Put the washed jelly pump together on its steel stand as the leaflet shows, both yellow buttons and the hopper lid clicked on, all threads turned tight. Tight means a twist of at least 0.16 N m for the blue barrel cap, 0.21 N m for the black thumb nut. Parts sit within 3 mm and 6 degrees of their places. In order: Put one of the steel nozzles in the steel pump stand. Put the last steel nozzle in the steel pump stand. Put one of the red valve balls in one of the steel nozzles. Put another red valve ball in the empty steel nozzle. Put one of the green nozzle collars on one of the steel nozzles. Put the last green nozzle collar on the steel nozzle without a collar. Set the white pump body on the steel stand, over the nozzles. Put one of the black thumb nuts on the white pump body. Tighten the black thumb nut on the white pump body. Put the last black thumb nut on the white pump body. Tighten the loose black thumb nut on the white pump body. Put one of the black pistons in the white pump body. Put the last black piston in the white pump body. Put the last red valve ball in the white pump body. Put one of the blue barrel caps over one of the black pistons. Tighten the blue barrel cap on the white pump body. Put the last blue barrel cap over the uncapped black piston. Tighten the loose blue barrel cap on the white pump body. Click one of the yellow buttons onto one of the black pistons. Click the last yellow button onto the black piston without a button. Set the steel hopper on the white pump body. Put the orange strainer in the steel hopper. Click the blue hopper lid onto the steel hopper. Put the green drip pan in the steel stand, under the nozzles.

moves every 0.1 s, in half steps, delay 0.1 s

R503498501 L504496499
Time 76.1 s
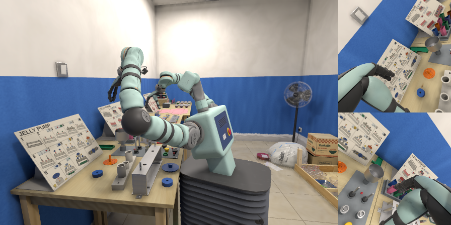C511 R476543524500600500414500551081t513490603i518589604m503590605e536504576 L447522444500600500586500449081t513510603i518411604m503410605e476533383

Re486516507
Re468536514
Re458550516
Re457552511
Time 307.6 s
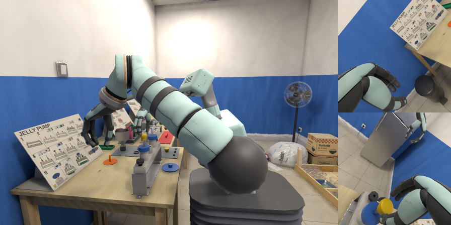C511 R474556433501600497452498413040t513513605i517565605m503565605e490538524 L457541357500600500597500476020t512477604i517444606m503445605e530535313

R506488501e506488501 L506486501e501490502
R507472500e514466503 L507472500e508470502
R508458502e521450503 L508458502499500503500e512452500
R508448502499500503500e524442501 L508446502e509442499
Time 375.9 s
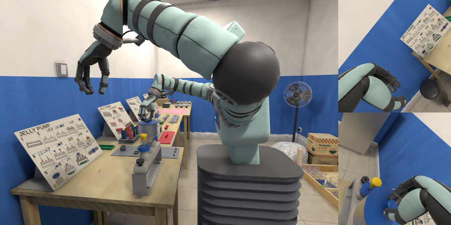C511 R477547451501600497425499433014t513525604i518551605m503552604e511509540 L456506357499600500597500476020t512477604i517444606m503445605e531499313

hold
R501496502t500507499i500495499m501498500
Rt500501500i500499500m500499500
Rt500499500i500501500m500501500
Rt500499500i500502500m500502500
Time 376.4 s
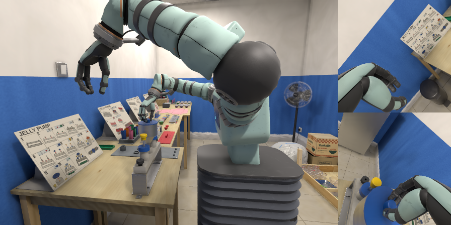C511 R477547451500600497425499434017t513523604i518553605m503553605e511509540 L457506357499600500597500476020t512477604i517444606m503445605e531499313

Rt500498500i500502500m500503500
Rt500498500i500503500m500503500
Rt500496500i500505500m500505500
Rt500497500i500505500
Rm500503500
Ri500502500
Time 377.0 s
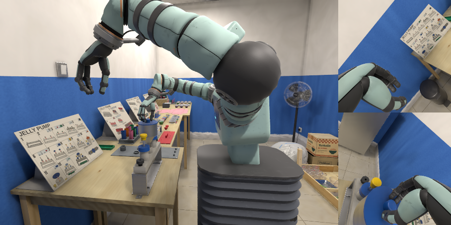C511 R477547451500600497425499434027t513519604i518559605m503559605e511509540 L457506357499600500597500476020t512477604i517444606m503445605e531499313

Rm500501500
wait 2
R504478502
R504458502
R503452501
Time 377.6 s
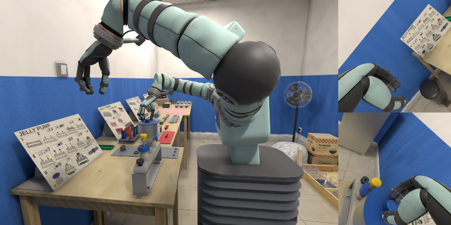C511 R477544451500600497425499434028t512519604i518560605m503560605e512506540 L456506357499600500597500476020t512477604i517444606m503445605e531499313

R503456501
R501470502
hold
hold
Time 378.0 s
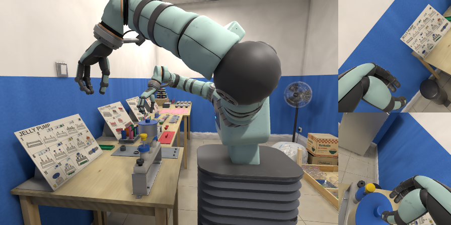C511 R477537451500600497425499434028t512519604i518560605m503560605e512502540 L457506356499600500597500476020t512477604i517444606m503445605e531499313

hold
R504498502 B500499503
B500496511
B500491522
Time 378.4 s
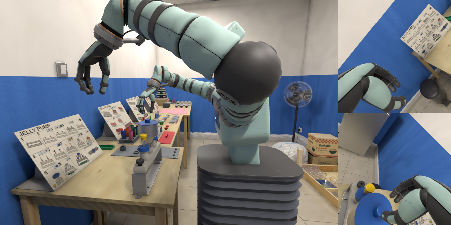C511 R476537450501600497426499432028t512519604i518560605m503560605e511502539 L458506355500600500597500477020t512477604i517444606m503445605e533499313

B499487534
B499483545
B500479554
B500476563
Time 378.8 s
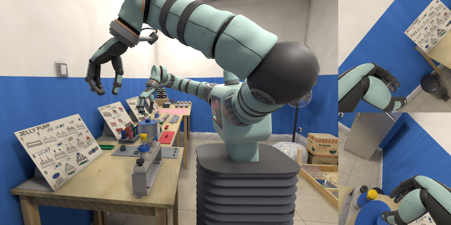C511 R477537444501600497436499423028t512519604i518560605m503560605e499502537 L471506348499600500599501490020t512477604i517444606m503445605e550499315

B500474569
B500472573
B500471576
B500471577
